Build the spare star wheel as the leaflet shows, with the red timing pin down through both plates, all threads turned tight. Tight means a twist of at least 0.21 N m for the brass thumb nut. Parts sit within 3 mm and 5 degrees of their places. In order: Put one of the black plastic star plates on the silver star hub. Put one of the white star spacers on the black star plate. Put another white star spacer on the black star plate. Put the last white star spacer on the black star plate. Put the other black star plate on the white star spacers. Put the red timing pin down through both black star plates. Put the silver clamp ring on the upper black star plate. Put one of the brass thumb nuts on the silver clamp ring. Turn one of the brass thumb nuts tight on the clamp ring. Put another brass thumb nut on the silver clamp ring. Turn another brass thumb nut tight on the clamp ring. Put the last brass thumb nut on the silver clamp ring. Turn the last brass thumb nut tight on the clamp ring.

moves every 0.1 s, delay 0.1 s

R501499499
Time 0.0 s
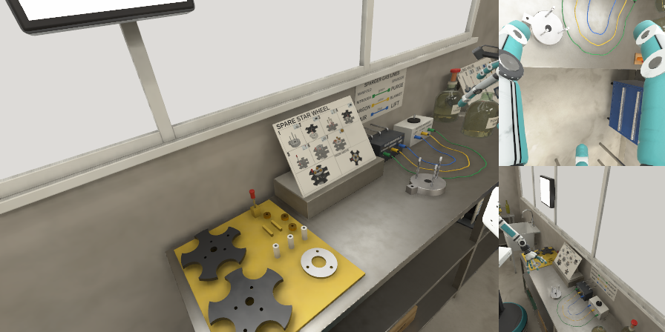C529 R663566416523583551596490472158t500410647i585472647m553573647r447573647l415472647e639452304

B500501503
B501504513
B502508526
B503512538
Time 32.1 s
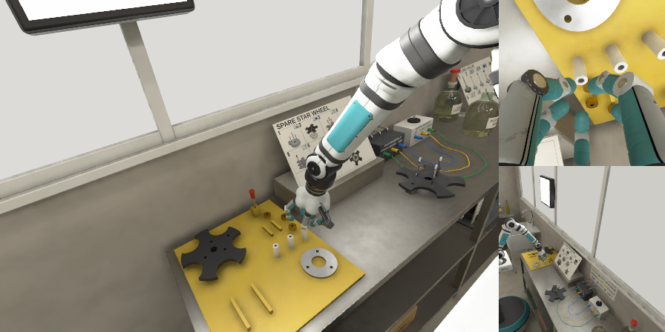C529 R526640402482595526428470562045t500476646i523493647m526535647r486519647l478493647e575503332

Rm493491500
Rm493490500
Rt500502500i497501499m495493499r502497499l503501499
Rt500513494i482506490m491487492r511485490l517506490
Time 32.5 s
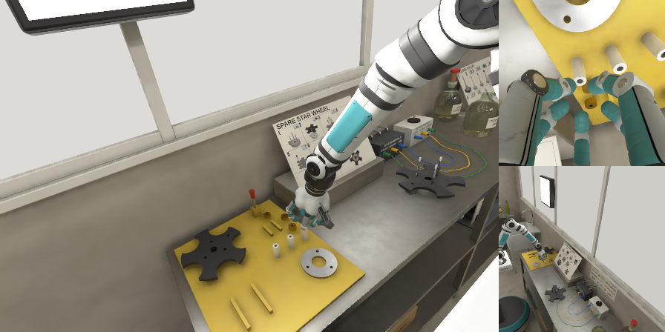C529 R525640403482595526427470562036t500476646i523493647m518524647r486519647l478493647e575503332

R503499500t500500501i501500500m499499500r500501500l499500500
Rt500497501i504499501m499499501
Rr494508505
Ri505498502
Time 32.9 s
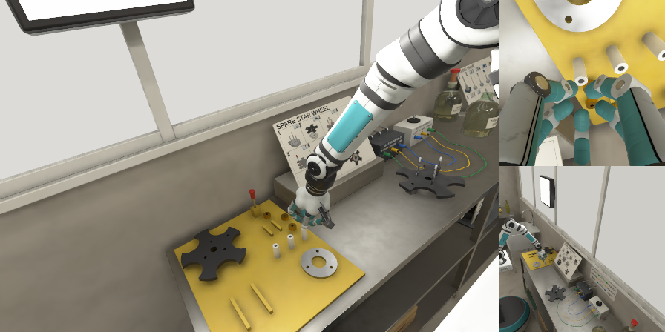C529 R526640403482595526427469562029t500478646i520494645m515520646r488517645l480494645e575503332

hold
R502500500
R501504502
R499510504501500501500
R497516506
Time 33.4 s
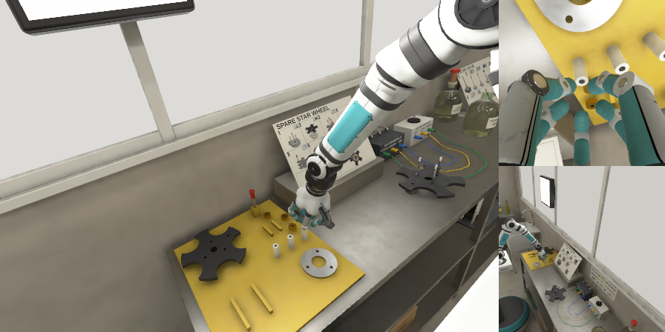C529 R526641403482595526428469562032t500476646i523493646m514520646r486519647l477493647e574504334

R497521507
R499521505500500501500
R500518502
R501514500
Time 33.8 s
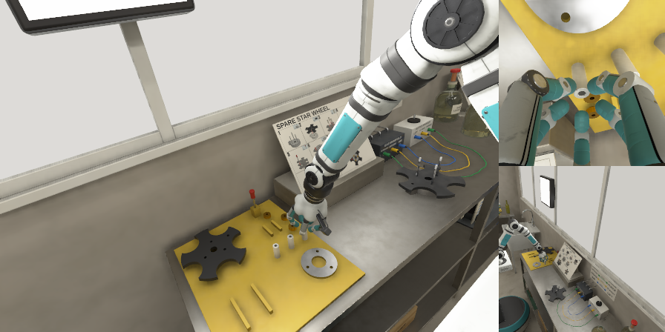C529 R524649406481595527428468562032t500476646i523493646m514520646r486519647l477493647e571508339

R501511499
R501506500
hold
hold
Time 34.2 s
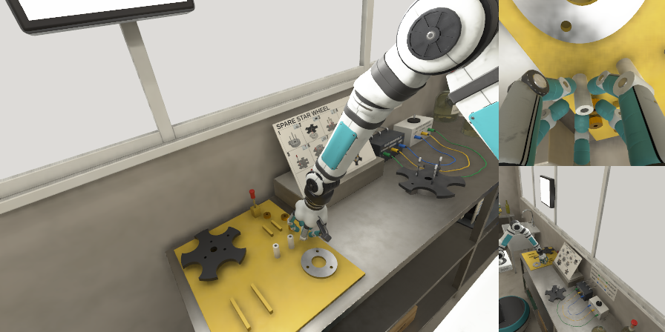C529 R524654406481594527428468562032t500476646i523493646m514520646r486519647l477493647e569511342

Rr501499500l501500500
Rt500504500i497501500m498497500r503496500l504501500
Rt500505500i496501500l505501500
Rm498497500r503496500
Rt500505500i496501500m498497500r503495500l505502500
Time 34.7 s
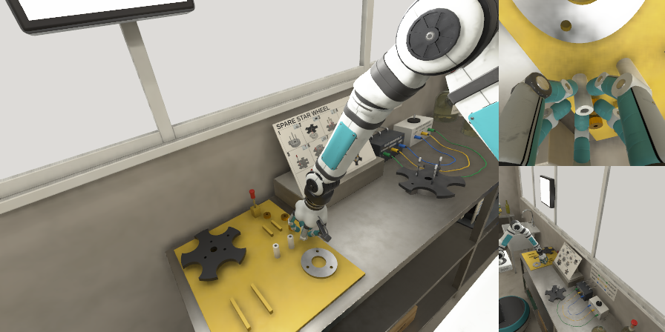C529 R524654406481594527428468562025t500480647i520493646m513518646r488516647l481494647e569511342

Rt500505500i496501500m498497500r503495500l505502500
Rt500505500i496502500m498497500r503495500l505502500
Rt500505500i496502500m497496500l505502500
Rt500499500i501500500m499498500r501499499l506502500
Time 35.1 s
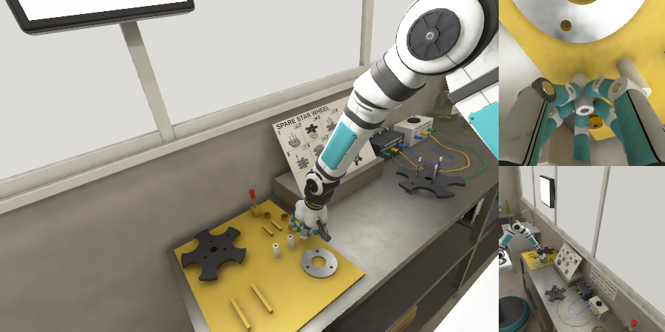C529 R524654406481594527428468562018t500484647i517495647m511515647r490513648l485495647e569511342

Rt500503498i495501498m498497498r505494496l505501497
Rt500507495i490503494m494492494r508489492l510503493
Rt500510495i486504493m492490493r509487492l512504492
Rt500508496i488504494m493492495r507490494l510504494
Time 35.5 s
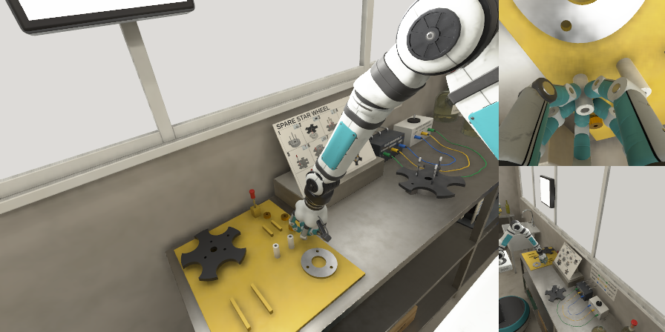C529 R524654406481594527428468562015t500485646i517495647m511514646r492511647l487496646e569511342

R501495500i488503494
R501488500t500508496m493492495
R501479499i488503493r508490493l510503494
R501473499m493491494r508489493l511503494
